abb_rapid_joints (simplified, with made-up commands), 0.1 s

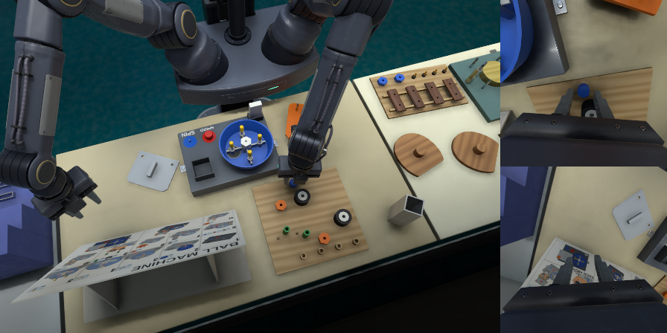R joints 28 29 -5 78 -16 63 -56, 455 -502 183, 0 0 -100, -49 87 0, 41. L joints -23 58 -5 92 -24 39 24, 479 33 42, 0 0 -100, 27 96 0, 39. Torso joints 510. Base. Camera 781 -185 913, -40 11 -91, 27 96 0
T_ROB_R: MoveAbsJ [28.4,29.2,-5.3,78.0,-15.8,62.6,-56.1], v10, fine, tool0;
T_ROB_R: g_MoveTo 40.6;
T_ROB_L: MoveAbsJ [-22.5,57.8,-4.6,92.4,-24.1,39.2,24.2], v10, fine, tool0;
T_ROB_L: g_MoveTo 39.0;
Set_torso [510.2];
Set_base [0.0,0.0,0.0];

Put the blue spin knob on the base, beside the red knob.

T_ROB_L: MoveAbsJ [-22.2,59.5,-5.1,92.4,-24.5,37.5,24.5], v100, fine, tool0;
